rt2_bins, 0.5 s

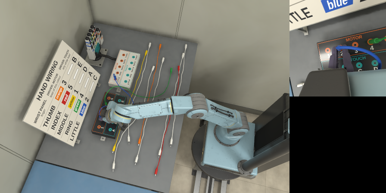R 769 186 77, 65 -3 -76, -5 -100 -1, 10. Base. Camera 468 594 1296, 9 -43 -90, -97 -23 1

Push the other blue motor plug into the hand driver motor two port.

0 128 128 116 128 128 128 255 128 128 128
